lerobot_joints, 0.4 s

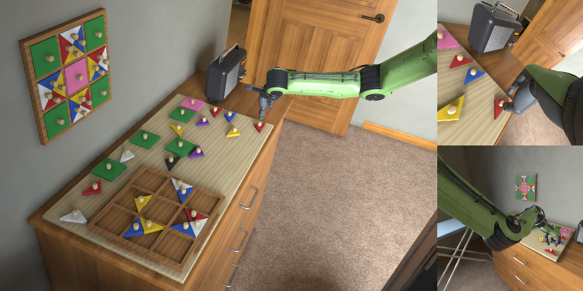R joints 6 39 75 -86 94, 392 -563 74, -1 -4 -100, -18 -98 4, 12, tips 15 28 124, 15 66 126, 6 44 74, -10 40 66. Torso joints 877. Base. Camera 729 561 802, -14 -78 -61, -99 9 11
{"j1.pos": 5.8, "j2.pos": 39.4, "j3.pos": 74.9, "j4.pos": -86.2, "j5.pos": 93.9, "grip.pos": 13, "thumb_x.pos": 15.1, "thumb_y.pos": 27.7, "thumb_z.pos": 124.4, "index_x.pos": 15.4, "index_y.pos": 65.7, "index_z.pos": 125.7, "middle_x.pos": 6.3, "middle_y.pos": 43.8, "middle_z.pos": 74.2, "ring_x.pos": -10.2, "ring_y.pos": 40.2, "ring_z.pos": 65.8, "t1.pos": 876.6, "forward.pos": 0.0, "left.pos": 0.0, "turn_left.pos": 0.0}

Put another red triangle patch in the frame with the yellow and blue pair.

{"j1.pos": 6.2, "j2.pos": 37.7, "j3.pos": 69.2, "j4.pos": -79.3, "j5.pos": 92.8, "grip.pos": 13, "thumb_x.pos": 15.3, "thumb_y.pos": 27.9, "thumb_z.pos": 124.4, "index_x.pos": 15.7, "index_y.pos": 65.0, "index_z.pos": 125.7, "middle_x.pos": 6.2, "middle_y.pos": 43.8, "middle_z.pos": 74.3, "ring_x.pos": -10.2, "ring_y.pos": 40.4, "ring_z.pos": 65.3, "t1.pos": 876.6, "forward.pos": 0.0, "left.pos": 0.0, "turn_left.pos": 0.0}
